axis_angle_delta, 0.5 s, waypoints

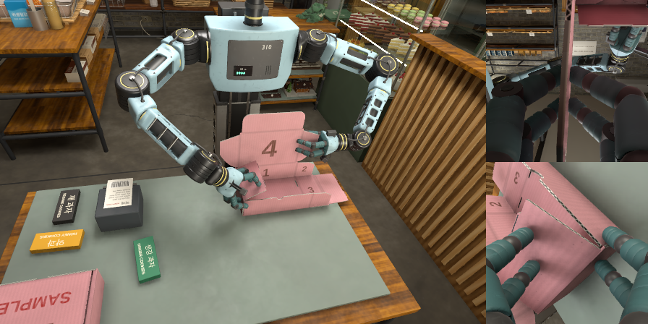R 497 -93 98, -15 67 -73, 50 -59 -64, 62, tips 18 -38 131, 19 40 131, -19 37 131, -19 -36 131. L 371 113 168, -7 -100 -2, 100 -7 1, 0, tips 19 7 128, 19 -5 130, -19 -6 130, -19 6 131. Base. Camera 1073 -290 776, -71 21 -67, 22 97 7

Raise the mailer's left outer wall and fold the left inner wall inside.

right position: 0.1 0.5 -0.3; rotation: -0.95 -0.07 -0.30 6.7; gripper: 6.7; thumb: 0.0 -0.3 0.0; index: 0.0 0.3 0.0; middle: 0.0 0.5 0.0; ring: 0.0 -0.6 0.0
left position: 0.1 0.0 -0.4; rotation: 0.99 -0.11 0.10 0.7; thumb: 0.0 -2.3 -1.5; index: 0.0 3.6 -3.1; middle: 0.0 4.0 -3.4; ring: 0.0 -4.1 -3.6
base: 0.0 0.0 0.0
